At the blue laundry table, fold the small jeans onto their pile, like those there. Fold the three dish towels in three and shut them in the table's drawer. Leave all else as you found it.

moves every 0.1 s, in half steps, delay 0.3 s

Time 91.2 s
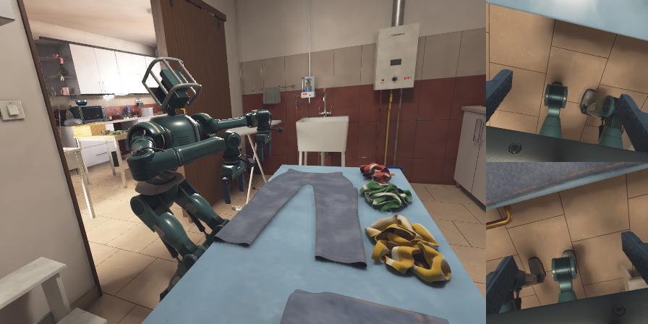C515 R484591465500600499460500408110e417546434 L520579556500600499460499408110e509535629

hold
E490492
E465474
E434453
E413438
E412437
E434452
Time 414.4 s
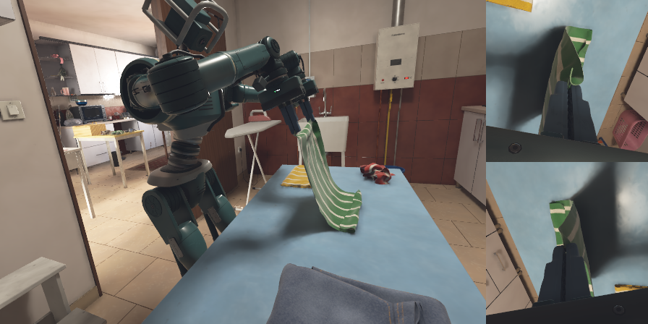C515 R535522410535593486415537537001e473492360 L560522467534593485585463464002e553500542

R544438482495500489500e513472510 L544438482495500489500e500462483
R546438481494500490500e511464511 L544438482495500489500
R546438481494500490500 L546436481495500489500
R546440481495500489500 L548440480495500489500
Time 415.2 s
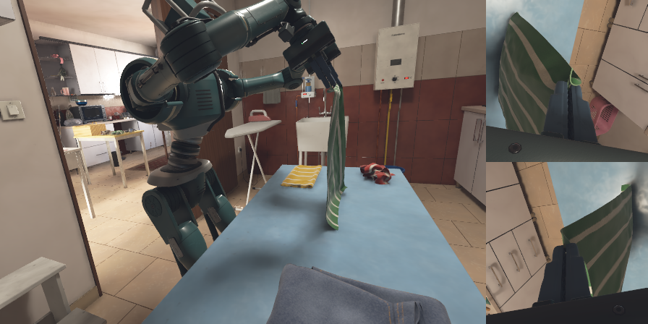C515 R555494401548585480421552534001e479479365 L579495458547586479579448466002e554482535

R530466488497500493500 L530466488497500493500
R520478492 L520478492498500494500
R509488496 L509488496
R502496499499500498500 L502496499
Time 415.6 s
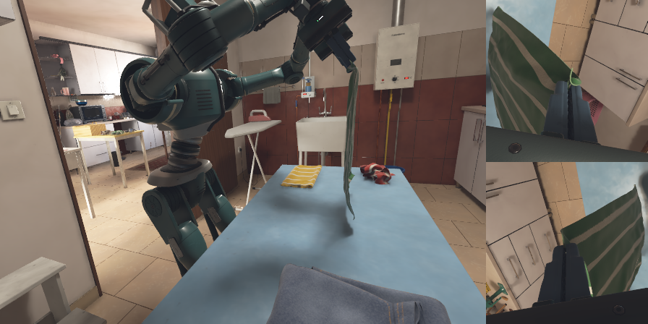C515 R563484397553582477425558532001e482475369 L588485455553582477575443468002e553477531

hold
L500500500
hold
hold
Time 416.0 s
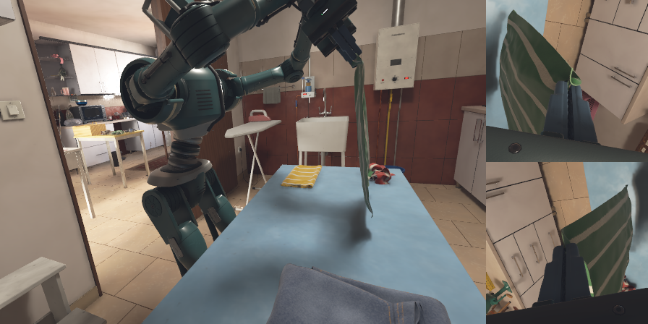C515 R564483397554581477426559532001e482474369 L589483454554581477575441469002e553476530

hold
hold
hold
hold
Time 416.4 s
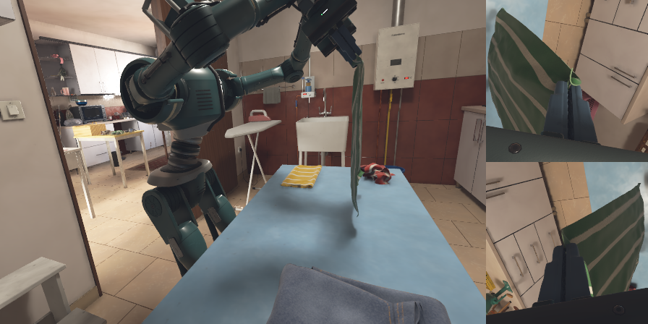C515 R564483397554581477426559532001e482474369 L589483454554581477575441469002e553476530

hold
hold
hold
hold
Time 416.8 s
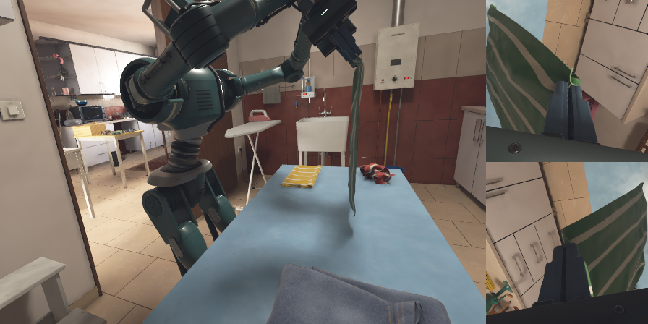C515 R564483397554581477426559532001e482474369 L589483454554581477575441469002e553476530

hold
hold
hold
hold
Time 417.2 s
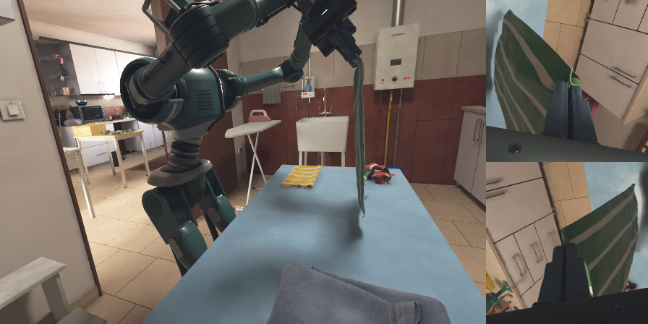C515 R564483397554581477426559532001e482474369 L589483454554581477575441469002e553476530

hold
hold
hold
hold
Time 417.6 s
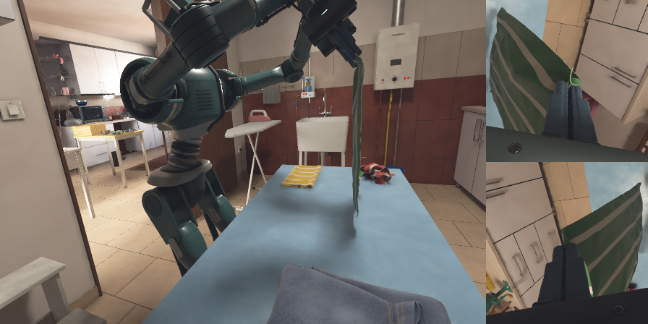C515 R564483397554581477426559532001e482474369 L589483454554581477575441469002e553476530

hold
hold
hold
hold
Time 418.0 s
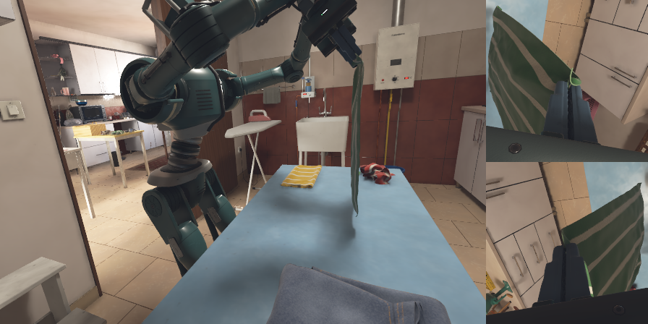C515 R564483397554581477426559532001e482474369 L589483454554581477575441469002e553476530

hold
hold
R500508496 L500508496
R500520489 L500518489
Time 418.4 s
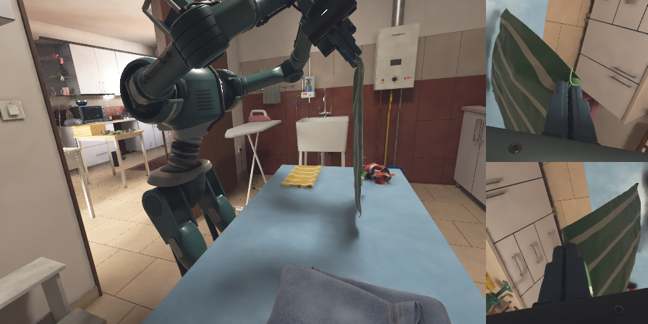C515 R564483397554581477426559532001e482474369 L589483454554581477575441469002e553476530

R498532484 L498530484500502500500
R495540483 L496538484e503516501
R493544488501502502500 L492546490501500502500e503514501
R488548498502500504500 L488548498502500504500
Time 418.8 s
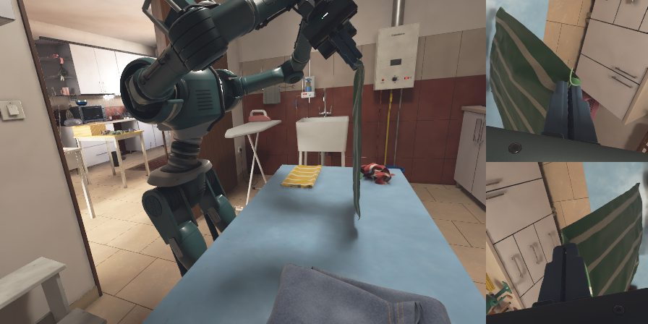C515 R564487395554581477426559532001e481476367 L589487452554581477575441468002e553478530

R477546507502500504500 L477546507502500506500
R463546515502500506500 L463546515502500506500
R454544519503500507500 L454542521502500506500
R450542520503500507500 L453542522503500507500
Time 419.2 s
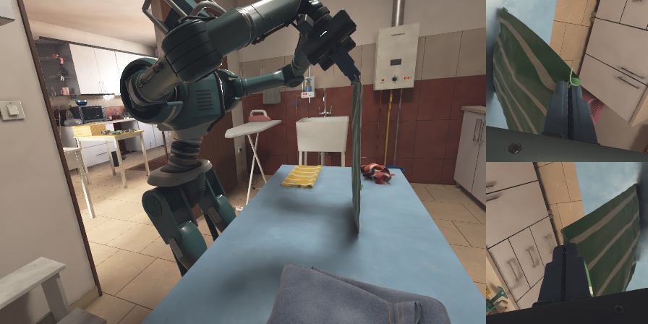C515 R561497394553582478425557532001e478482364 L586497452552582477576443468002e554482531

R454542519503500507500 L454544519504500509500
R457544517502500510500 L457544517506500509500
R457544516502500510500 L459544517506500509500
R457542517504500509500 L459542517504500509500
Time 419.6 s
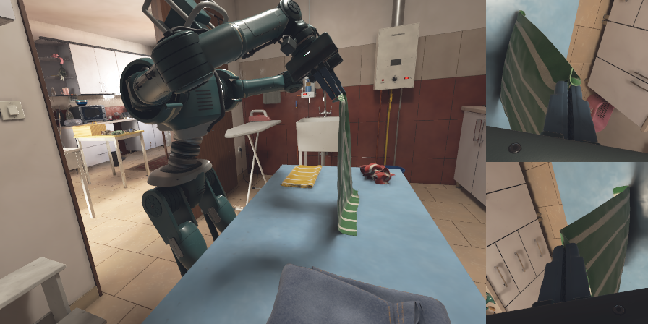C515 R551506399549585480422553534001e474486361 L576506456548585479578448466002e554488536

R457542517504500509500 L457544517504500509500e500514515
R459542517504500509500 L458542519503500507500
R459542517503500507500 L458542519503500507500
R457542517503500507500 L459542517504500509500
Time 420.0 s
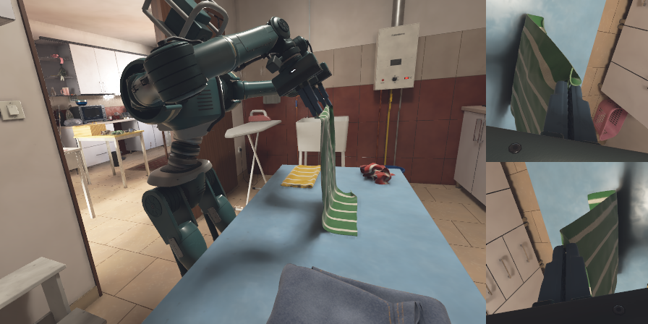C515 R542516402542589482418546535001e471490359 L567516460542589482581454465002e554492539

R457542517504500509500 L459544517504500509500
R459544517504500509500 L459544517504500509500
R459544517504502509500 L459544517504500509500
R459542517504500509500 L459544517504500509500
